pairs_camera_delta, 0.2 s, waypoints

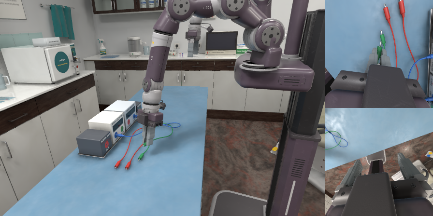R 172 -307 1142, -2 92 40, 39 -36 85, 94. L -57 130 797, -10 97 22, -75 -22 63, 11. Base. Camera 482, -4 -93 -37

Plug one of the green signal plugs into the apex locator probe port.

R: position x=+0 y=+0 z=+0 | L: position x=-11 y=-11 z=+20 rotation rx=+0.4 ry=+8.7 rz=+3.5 grip=-11
